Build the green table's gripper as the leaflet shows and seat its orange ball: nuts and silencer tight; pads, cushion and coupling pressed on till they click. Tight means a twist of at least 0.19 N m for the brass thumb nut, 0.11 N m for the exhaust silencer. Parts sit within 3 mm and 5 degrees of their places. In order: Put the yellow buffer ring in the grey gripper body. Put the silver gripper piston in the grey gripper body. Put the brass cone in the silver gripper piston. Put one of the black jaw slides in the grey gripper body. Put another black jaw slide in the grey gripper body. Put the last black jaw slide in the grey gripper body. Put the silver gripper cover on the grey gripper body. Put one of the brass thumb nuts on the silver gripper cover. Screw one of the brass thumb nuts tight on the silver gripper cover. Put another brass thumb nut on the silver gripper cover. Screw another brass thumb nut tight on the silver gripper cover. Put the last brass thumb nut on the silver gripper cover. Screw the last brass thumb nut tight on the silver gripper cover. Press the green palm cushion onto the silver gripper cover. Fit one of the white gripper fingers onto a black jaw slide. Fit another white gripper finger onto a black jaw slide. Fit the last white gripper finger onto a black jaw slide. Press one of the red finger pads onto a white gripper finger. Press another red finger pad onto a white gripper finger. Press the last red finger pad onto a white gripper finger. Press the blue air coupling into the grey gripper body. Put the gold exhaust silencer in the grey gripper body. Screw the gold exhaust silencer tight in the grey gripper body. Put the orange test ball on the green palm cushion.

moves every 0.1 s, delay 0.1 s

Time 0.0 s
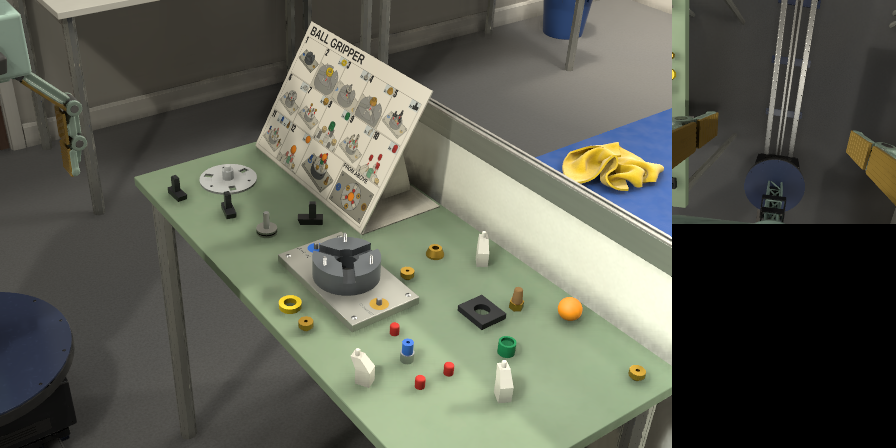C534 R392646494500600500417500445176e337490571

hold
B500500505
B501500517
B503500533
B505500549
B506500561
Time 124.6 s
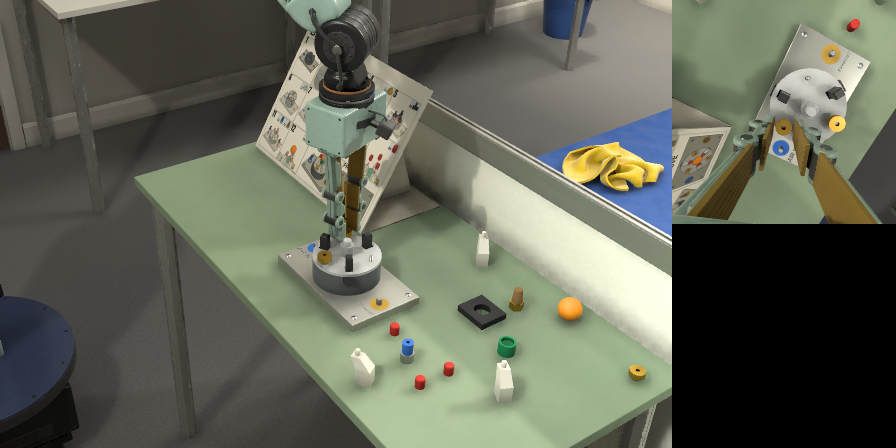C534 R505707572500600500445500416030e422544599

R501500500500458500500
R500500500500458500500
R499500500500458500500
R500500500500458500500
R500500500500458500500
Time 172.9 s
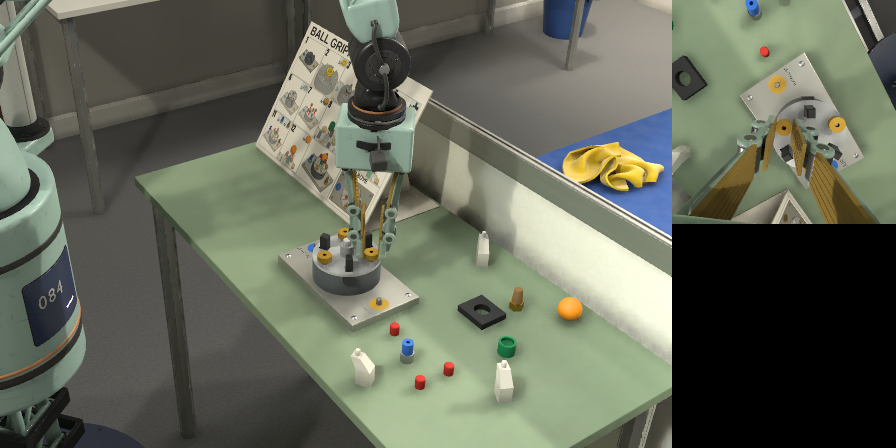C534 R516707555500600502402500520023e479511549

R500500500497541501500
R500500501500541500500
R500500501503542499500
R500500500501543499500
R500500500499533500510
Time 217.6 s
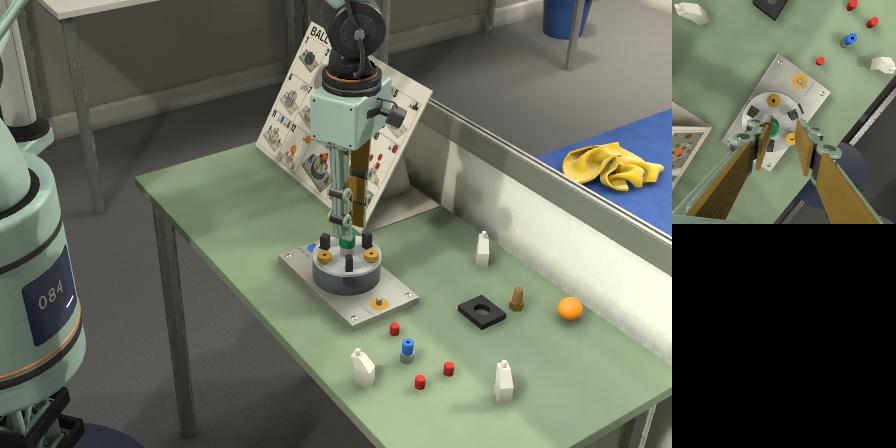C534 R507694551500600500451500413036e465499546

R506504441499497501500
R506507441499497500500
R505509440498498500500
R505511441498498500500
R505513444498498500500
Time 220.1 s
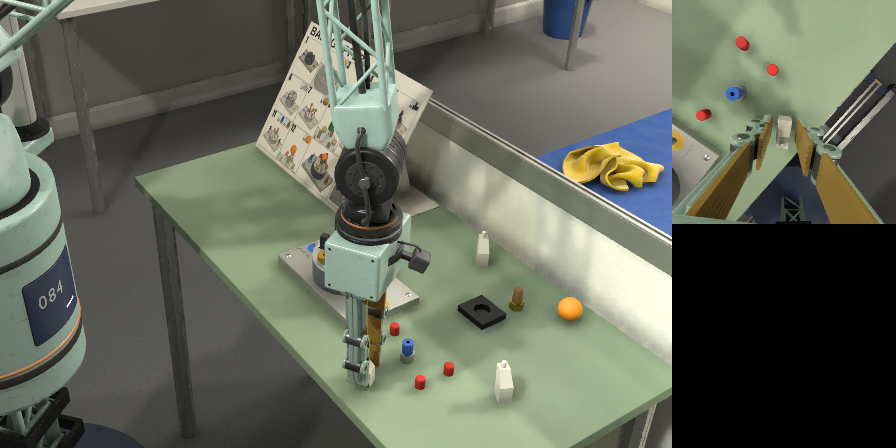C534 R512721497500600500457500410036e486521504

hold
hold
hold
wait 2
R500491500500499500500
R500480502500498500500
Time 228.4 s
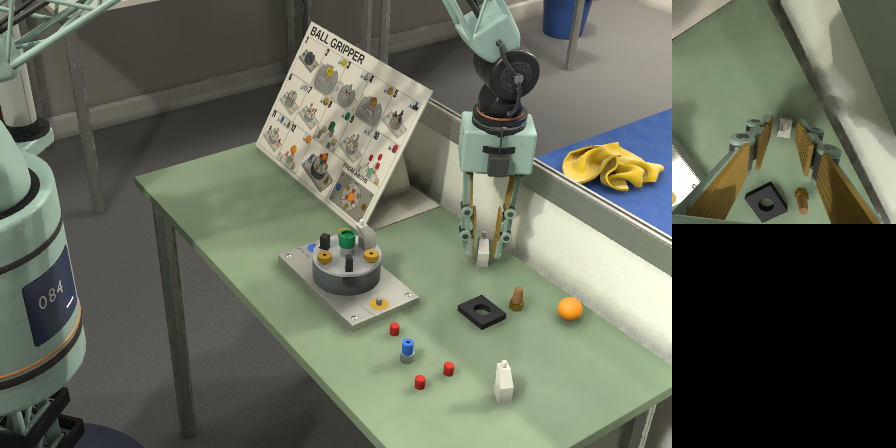C534 R568721576500600499600500493036e500541562

hold
R500499500501499500473
hold
R500500500500500500500
hold
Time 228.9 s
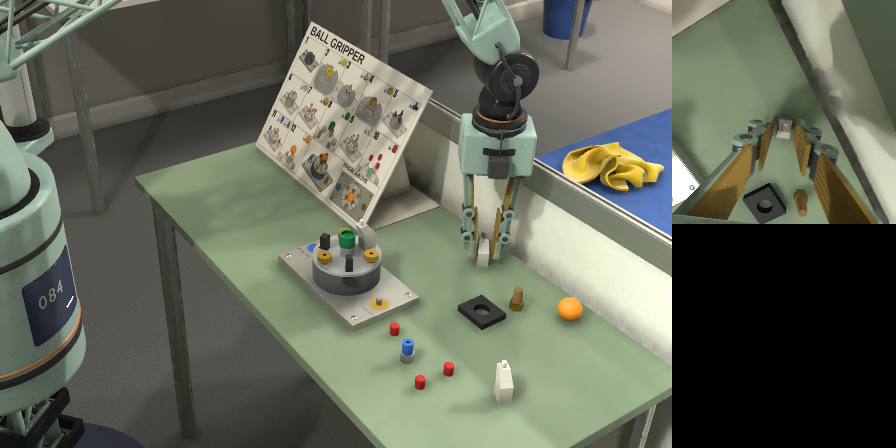C534 R568721576500600500600500494025e500541561

hold
hold
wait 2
R499490500500502500500
R497478499500505500500
R491463498500512500500
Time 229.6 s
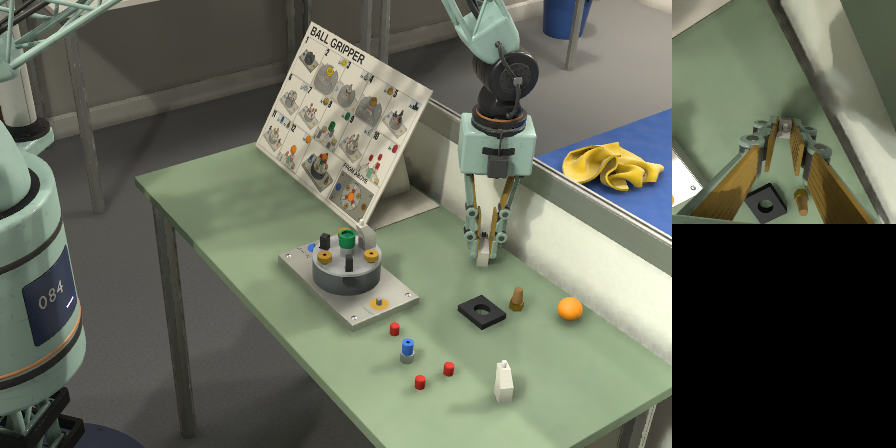C534 R568720576500600500600500493019e500540561

R484457498500520501500
R471456496500528501500
R461461494500533501500
R456468493500535502500
R455474493500535503500
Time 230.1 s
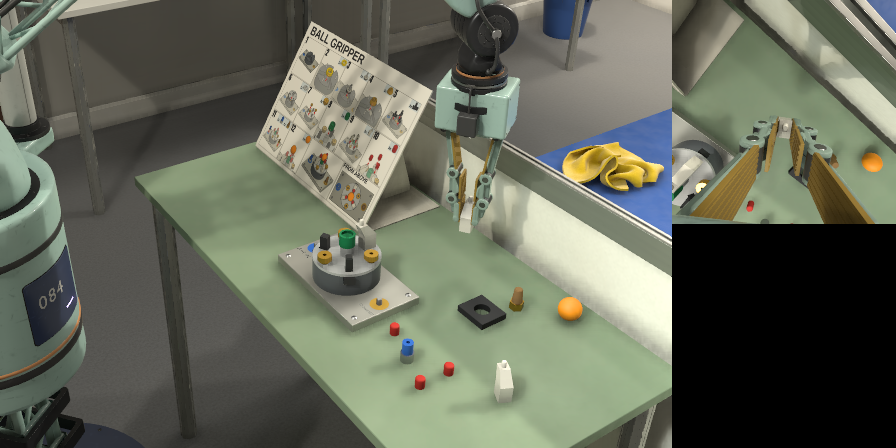C534 R557700574503600500589498454019e486521559

R455480493500536503500
R455482493500536503500
R455484493500535503500
R454486493500535503500
R453489493500536502500
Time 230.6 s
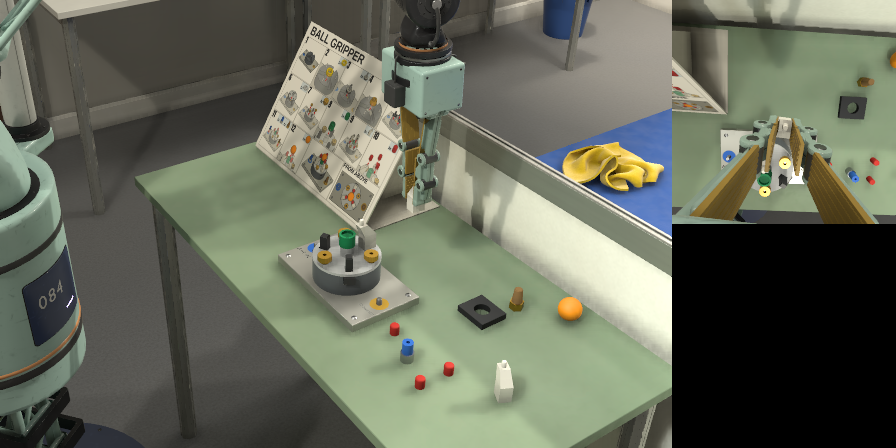C534 R533688570502600500543499410019e470504556

R450491492500536502500
R447497491500536502500
R446504491500534502500
R454518493500529502500
R465528495500523503500
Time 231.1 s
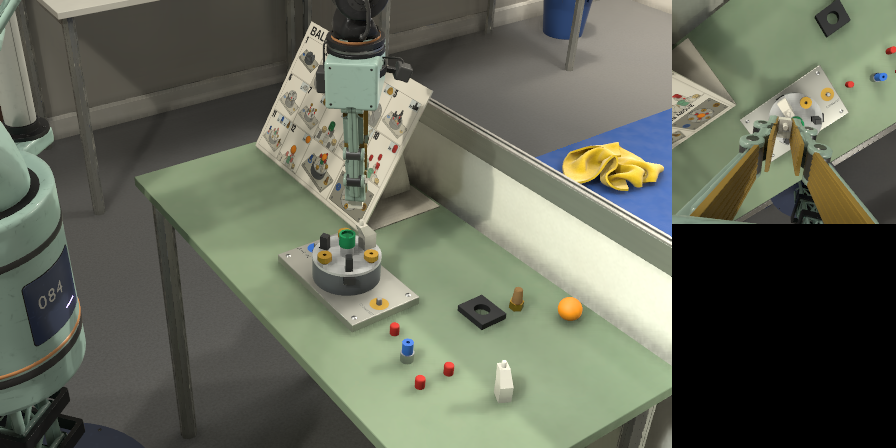C534 R507685566503600500479500402019e457494555

R481531497500515503500
R492525499500508502500
R498513500
hold
hold
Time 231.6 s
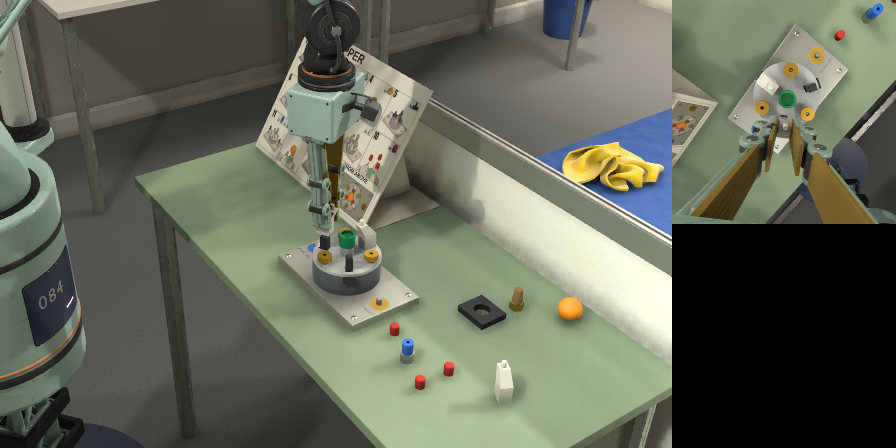C534 R497698565500600499456499410019e465500557

R500500500
hold
R500503500
R500505500
R500506500
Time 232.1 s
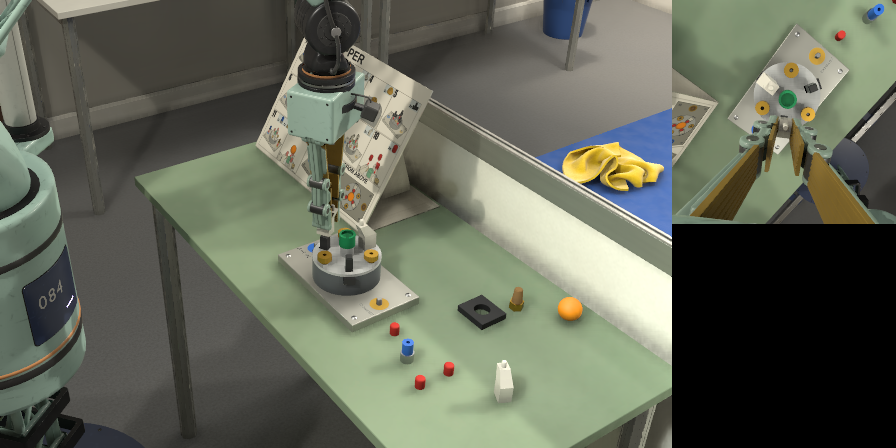C534 R497698565500600500456500410019e465500557

R500505500
R500505500
R500506500
R500506500
R500506500
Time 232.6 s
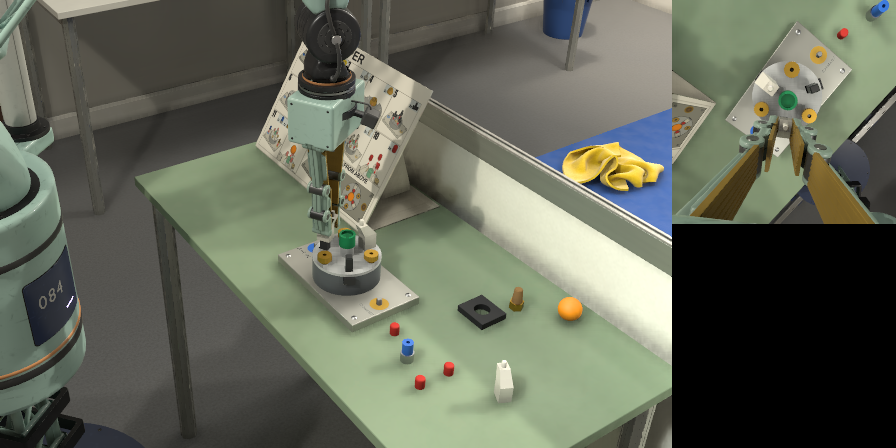C534 R497701565500600499456499410019e468502558

R500506500
R500505500
R500505500
R500505500
R500506500
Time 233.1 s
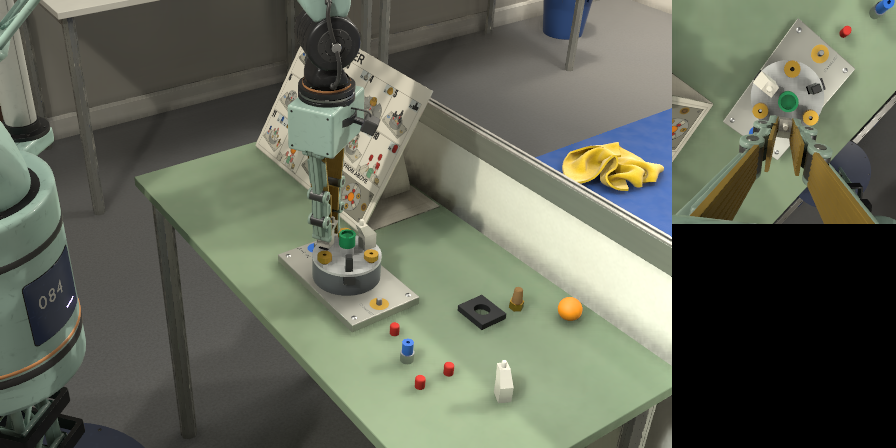C534 R497704565500600499456500410019e470505558

R500506500
hold
hold
R500502500500500500510
R500502500500500500509
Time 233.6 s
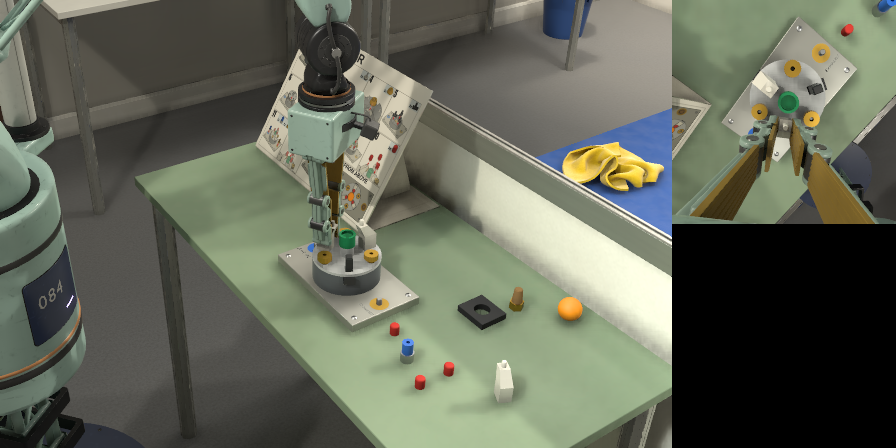C534 R497706565500600500456500410019e472506559

hold
hold
hold
hold
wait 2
R500490500
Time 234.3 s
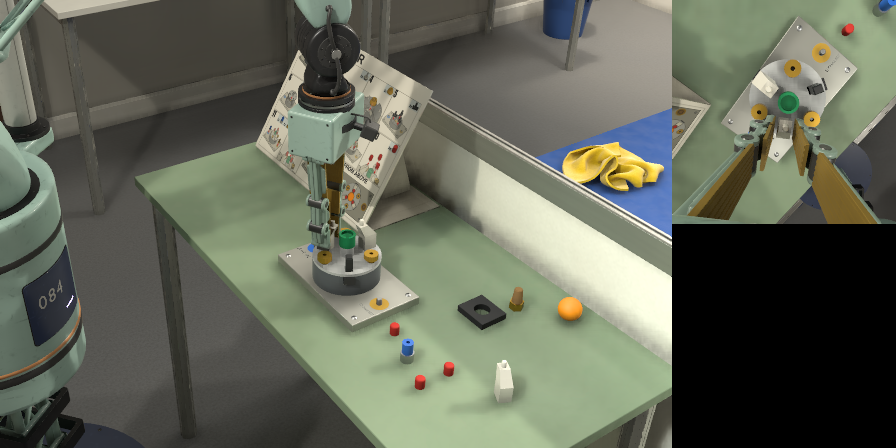C534 R497706565500600500456500410028e472507559

R500479499500501500508
R501467497
R506464493500503500500
R518468481500506500500
R529477467500510501500
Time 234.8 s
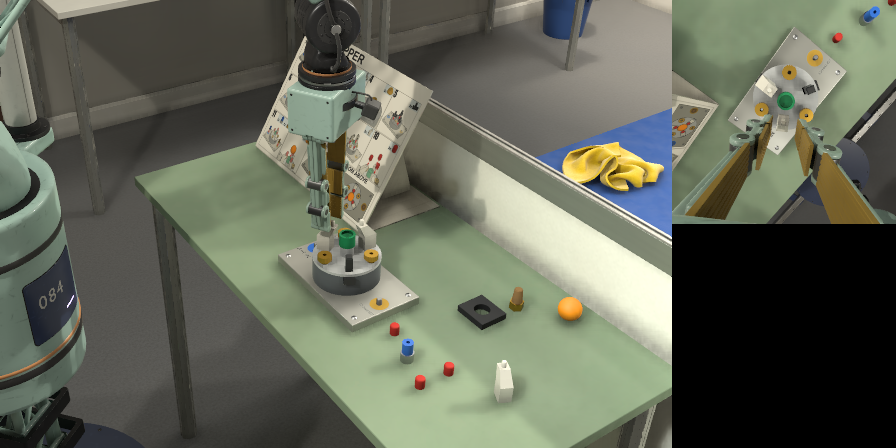C534 R499693563501600500453500412036e460496553

R539488458500513501500
R541495454500515500500
R542501453499517500500
R542505452499519500500
R543507452499520499500
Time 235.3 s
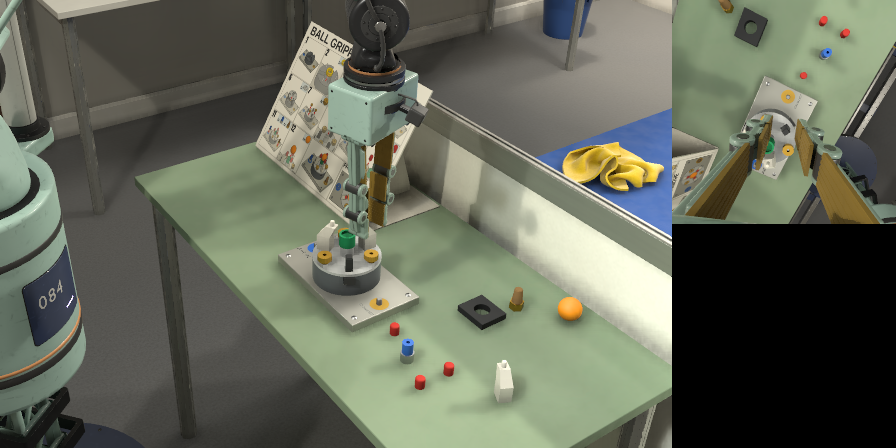C534 R516688543499600501435500424036e465497539

R542508451498521498500
R542509452498521498500
R542511452498520499500
R542512452498519498500
R542513453498519498500
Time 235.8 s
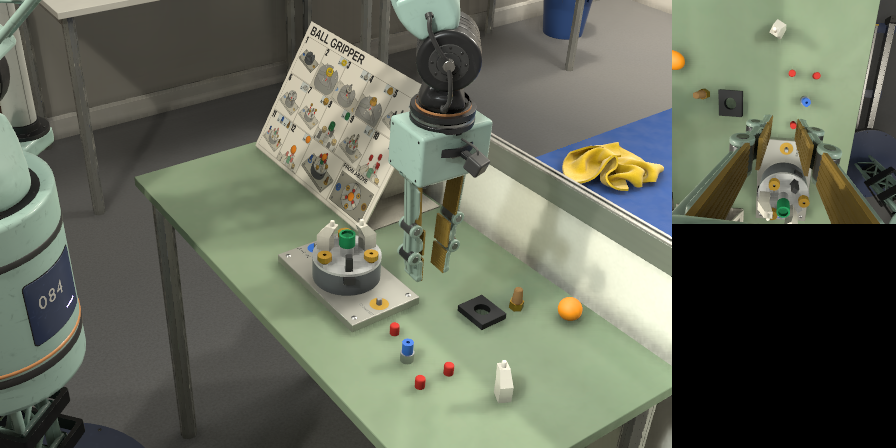C534 R538692519498600502412499453036e476508523

R541515454498518498500
R540518454498516498500
R536521459498513498500
R529523467498510498500
R518523479498506498500
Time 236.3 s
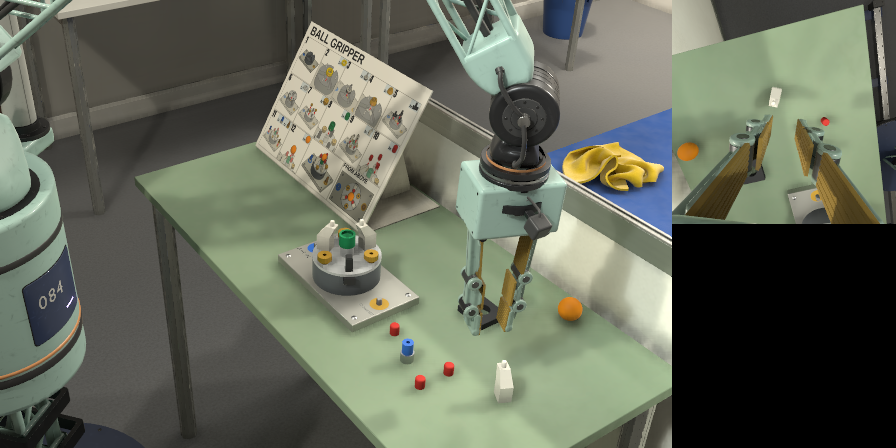C534 R559699496498600502402498481036e488523508

R510521489
R504513496498501497500
hold
hold
hold
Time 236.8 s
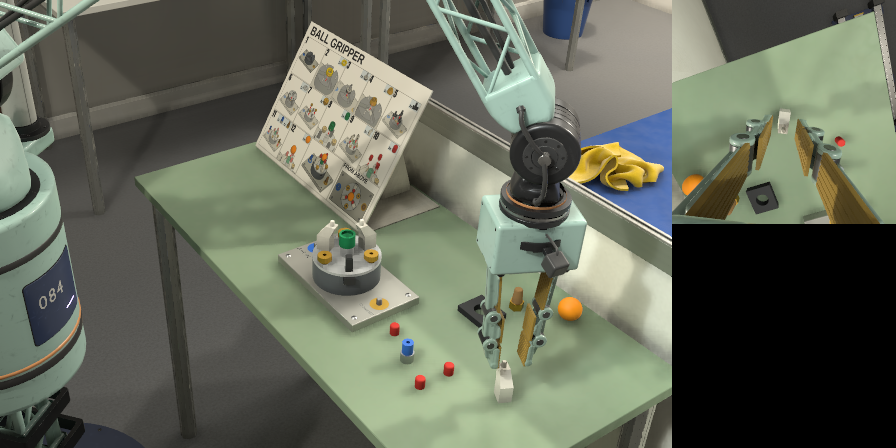C534 R564708490499600500401499487036e493530505

R500509500
R500517499
R500525499500501500500
R500526500
R500523500
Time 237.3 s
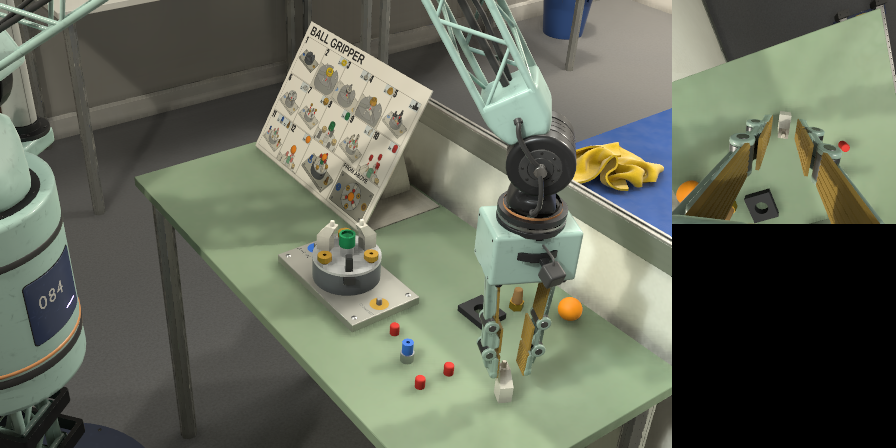C534 R564714490500600500401500487036e496534504

R500517500
R500509500
R500503500
hold
R500499500500500500473
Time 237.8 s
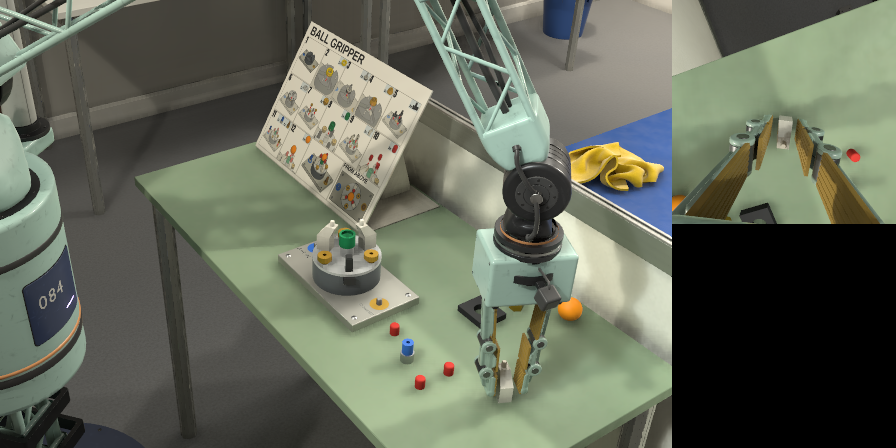C534 R564721490500600500401500488036e499539504

hold
hold
hold
hold
hold
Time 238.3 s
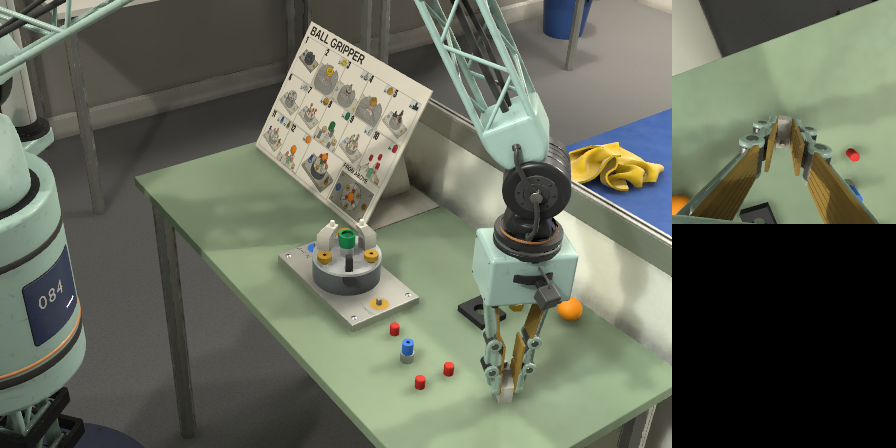C534 R564721490500600500401500488019e499539504

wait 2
R499490500
R498478502
R493465507
R487460514
R477460525500501501500
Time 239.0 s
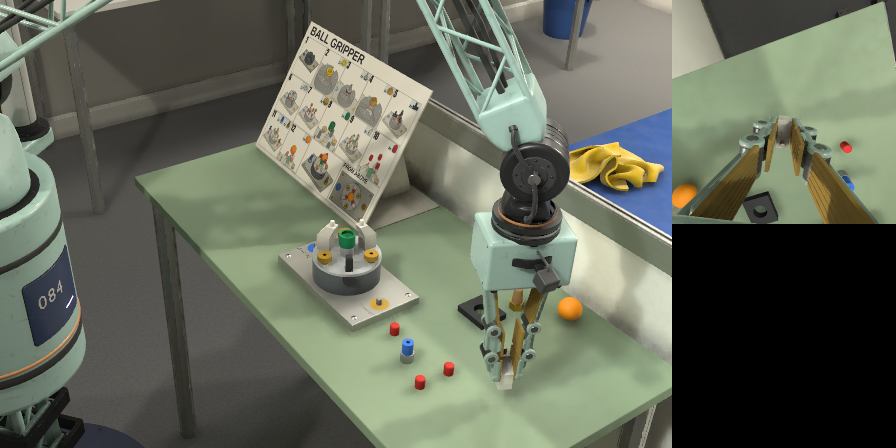C534 R563713491501600500401501488019e495532505

R468466535
R461476542500501502500
R457482545501501502500
R456488546501502502500
R457492546
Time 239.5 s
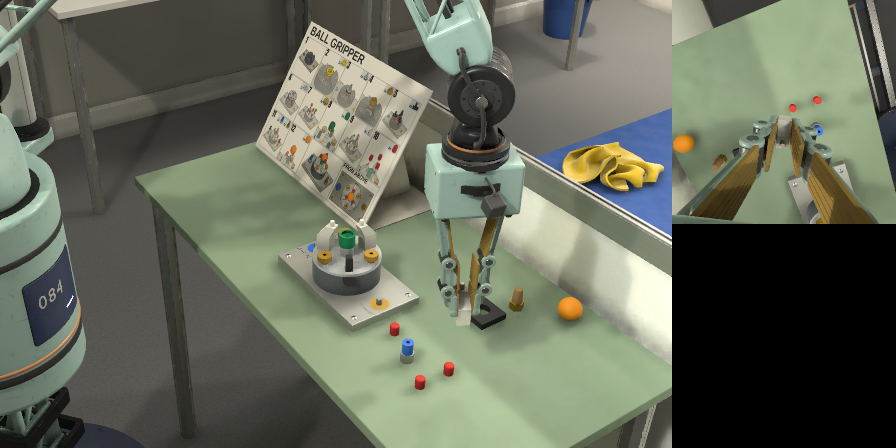C534 R546697509502600499401502490019e481513518

R457495547
R455497547502501503500
R455498547
R457500546501502502500
R460502542
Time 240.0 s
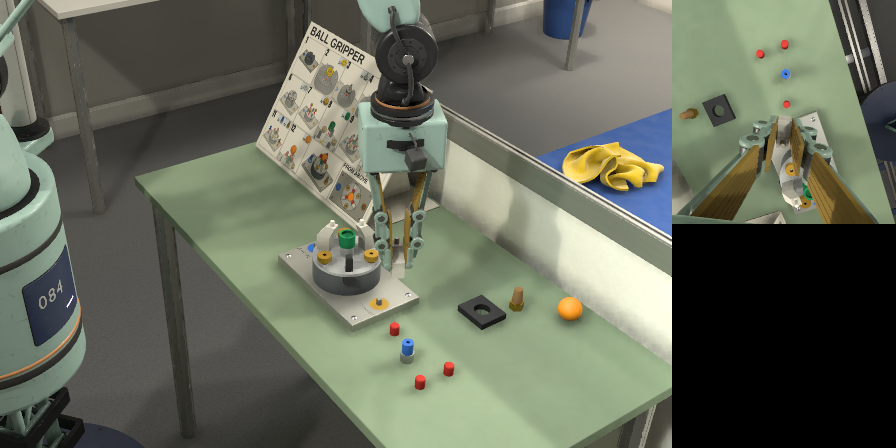C534 R523694533502600499400502492019e471503533

R465505536
R475509525
R484511516502500502500
R493508508
hold
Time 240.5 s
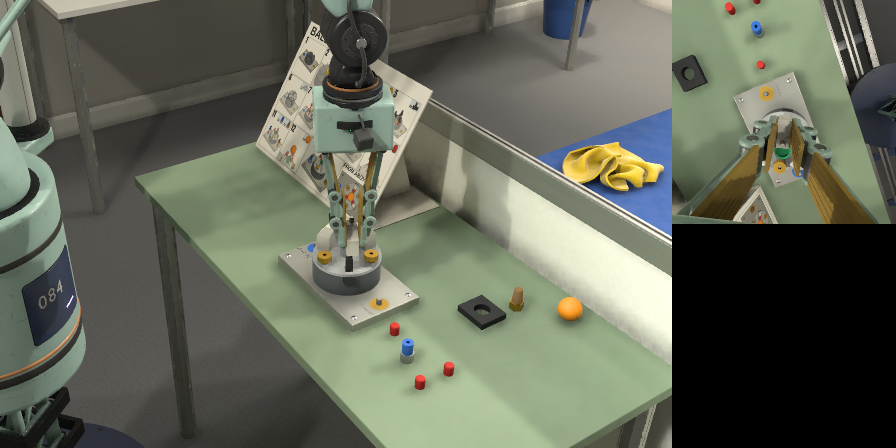C534 R507697549501600498400501494019e468501546

R500500500
hold
hold
R500502500
R500505500
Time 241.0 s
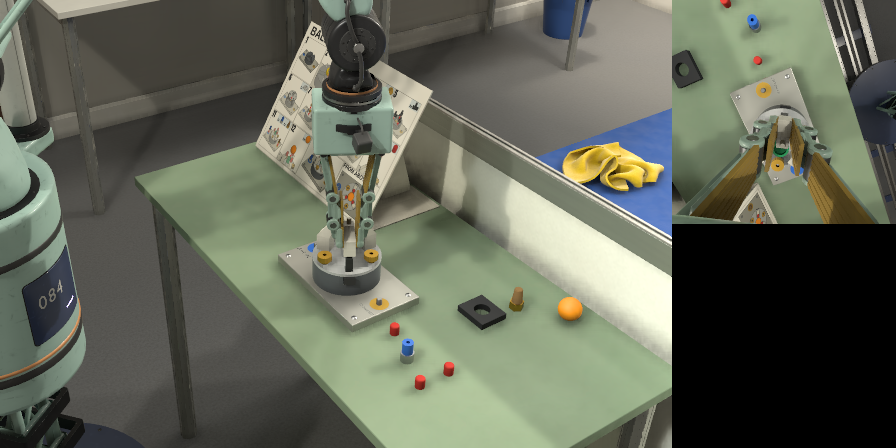C534 R507698550500600500400500494019e469501545

R500506500
R500506500
R500500500
hold
hold
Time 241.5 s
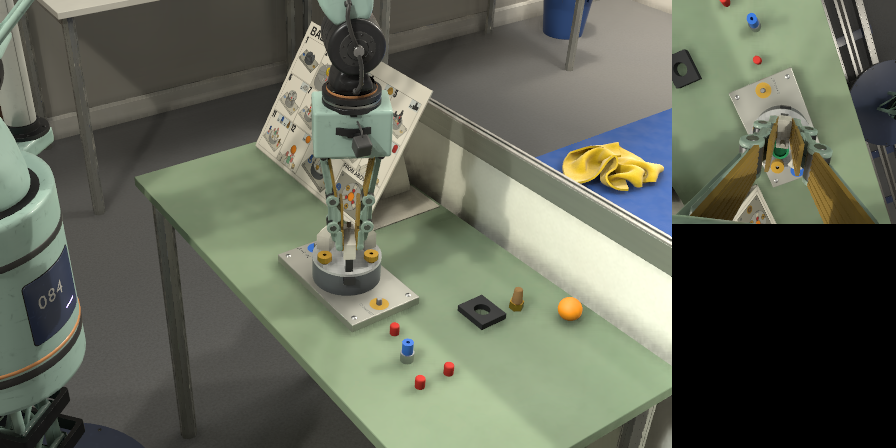C534 R507699550500600500400500493019e470502546

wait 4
R500501500
R500502500
R500503500
hold
hold
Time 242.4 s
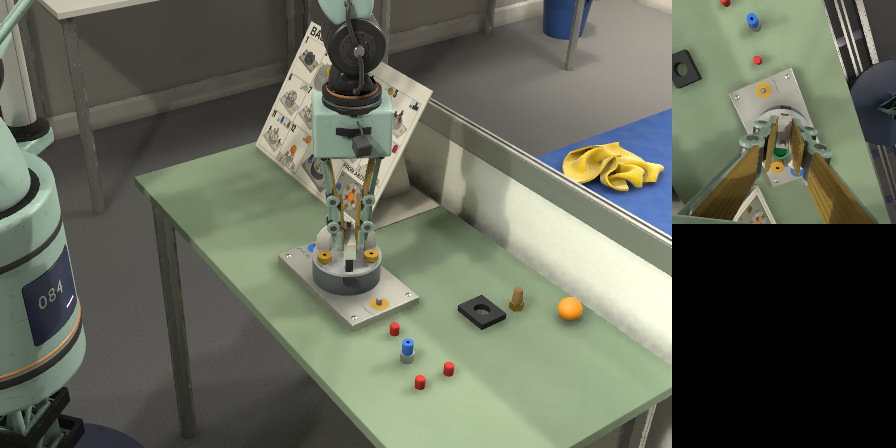C534 R507699550500600500400500493019e470502546

R500502500
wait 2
R500503499
hold
R499503500
hold
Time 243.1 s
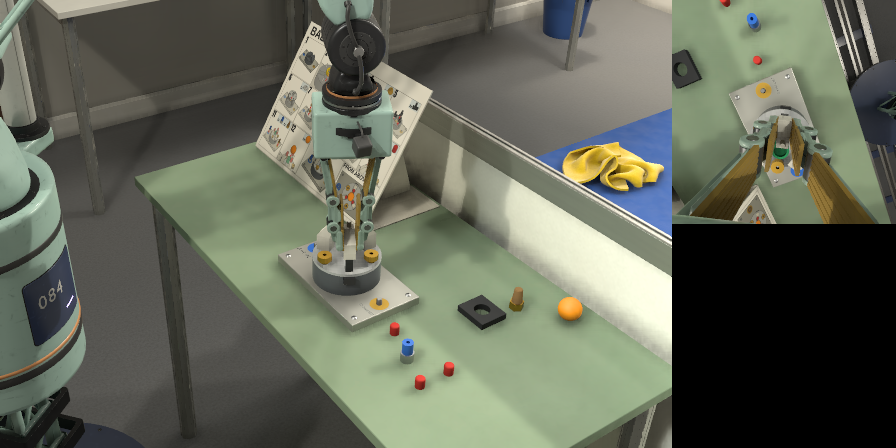C534 R507699550500600500400500494019e470502545

R499502501
R500500500
R500501500
R501503500
R500503500
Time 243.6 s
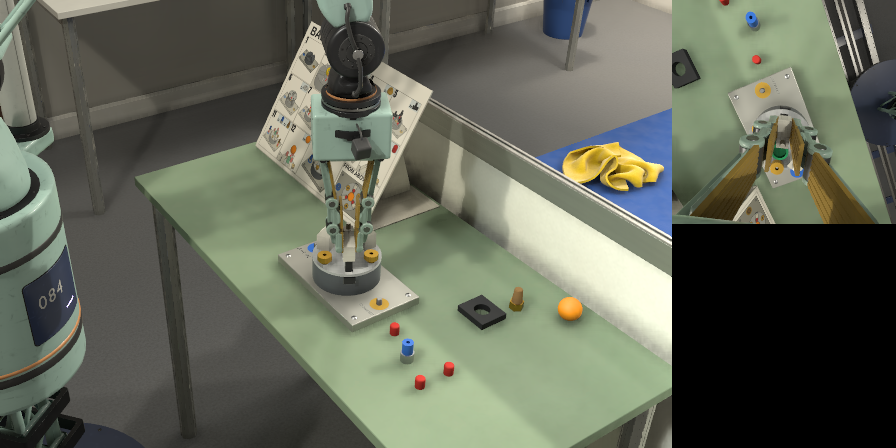C534 R507700550500600500400500494019e471503546

R500503500
R500503500
R500503500
R500503500
R500503500
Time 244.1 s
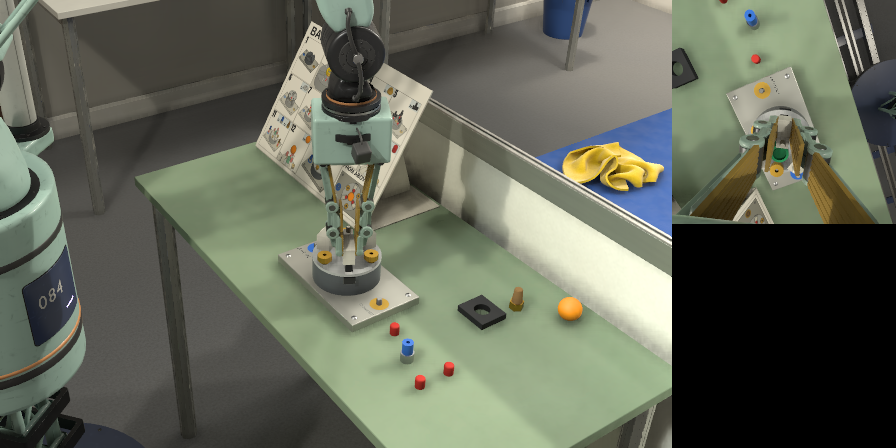C534 R507702550500600500400500494019e472504546

R500504500
R500504500
R500504500
R500503500
R500503500
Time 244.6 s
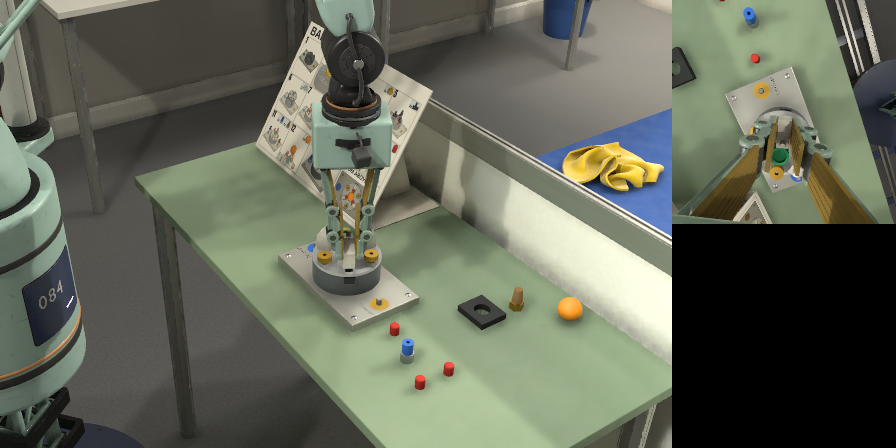C534 R507704550500600500400500494019e474506546

R500503500
R500503500
R500503500
R500504500
R500504500
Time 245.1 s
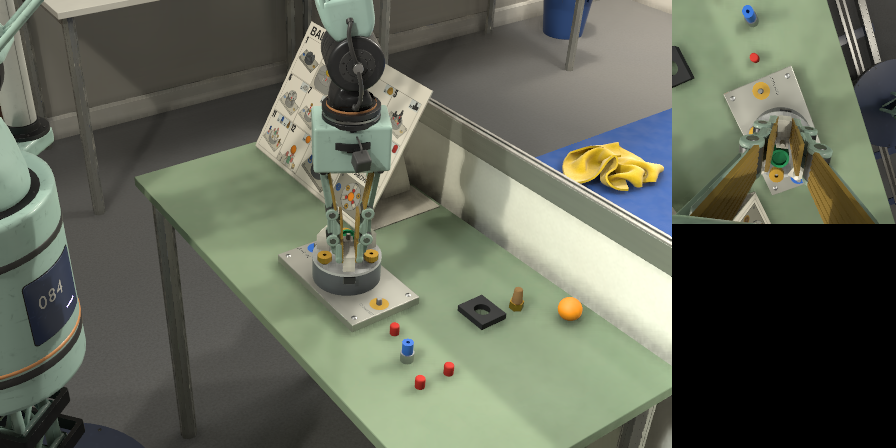C534 R507706550500600500400500494019e475507546

R500503500
R500504500
R500505500
R500504500
hold
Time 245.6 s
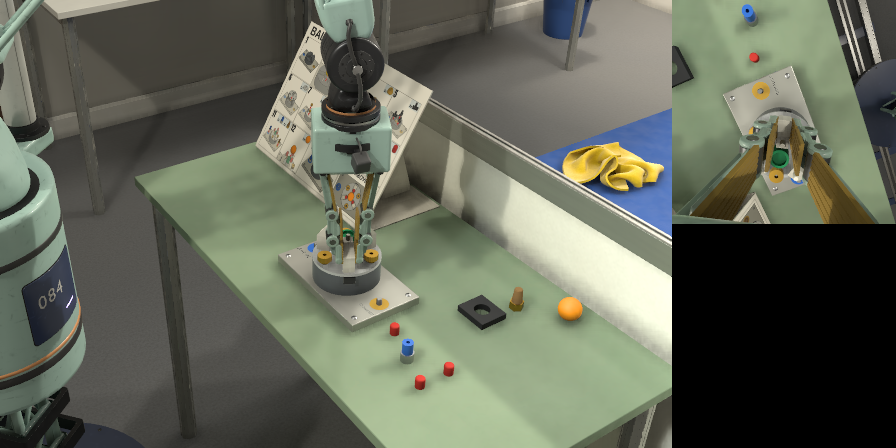C534 R507706550500600500400500494019e475507546

R500503500
hold
R500500500500500500500
hold
hold
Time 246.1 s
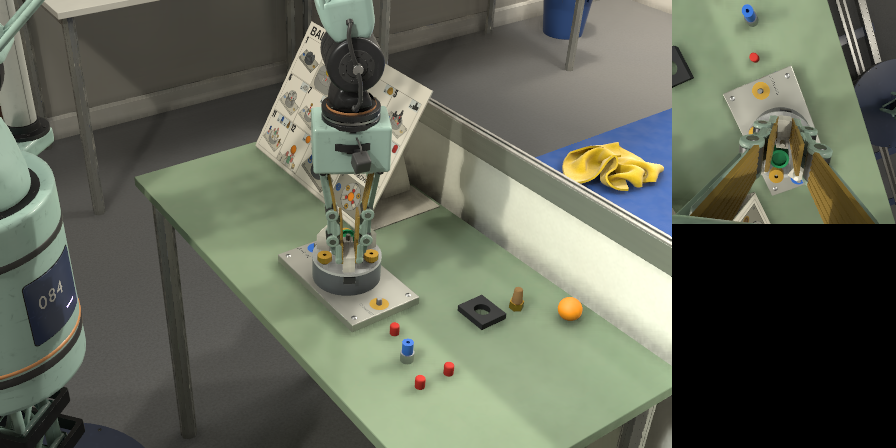C534 R507706550500600500400500494019e475507546

hold
hold
R500500500500500500510
R500500500500500500509
hold
hold
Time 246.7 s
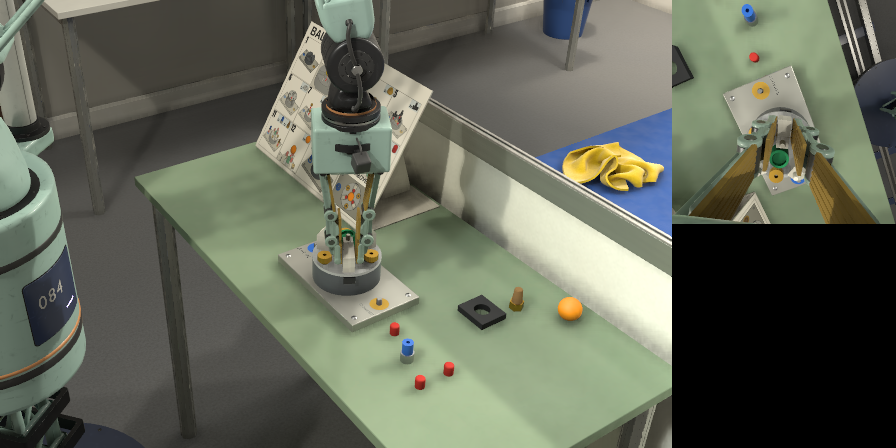C534 R507706550500600500400500494029e475507546

hold
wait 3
R500491500
R500481500500500500503
R501470498500498500500
R505467495500496500500
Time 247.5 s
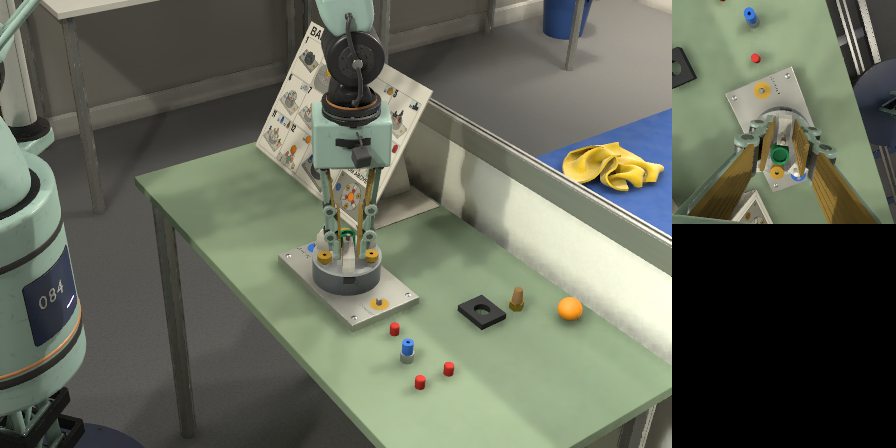C534 R507702550500600500400500494028e472504546

R513474484500490501500
R521487472500484501500
R529506462500476501500
R531518459500471500500
R529532463499468500500
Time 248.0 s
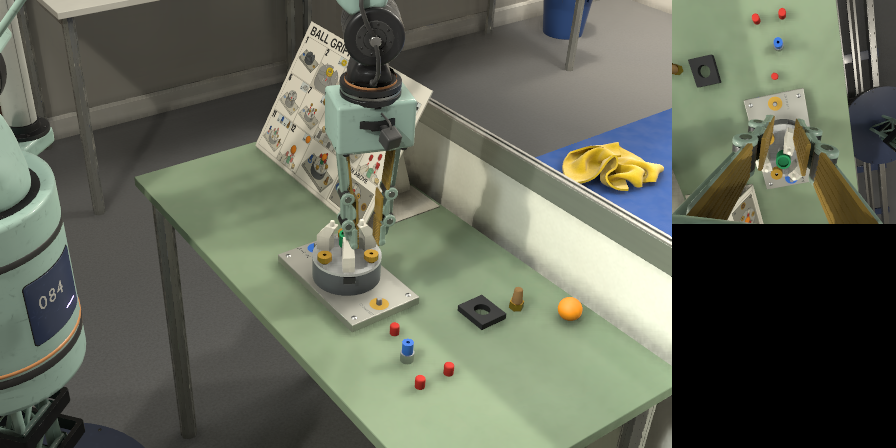C534 R515692540500600501404500470031e467500537

R524541469499469499500
R516544480499474498500
R508542488498480498500
R503534495498488498500
R501525498499494498500
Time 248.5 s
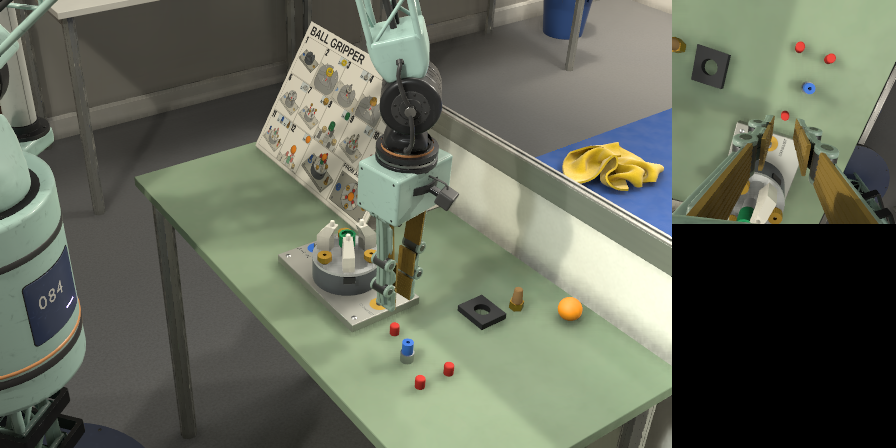C534 R525711526499600501430500429031e485516527

R500513499
hold
hold
R499500500499500500500
hold
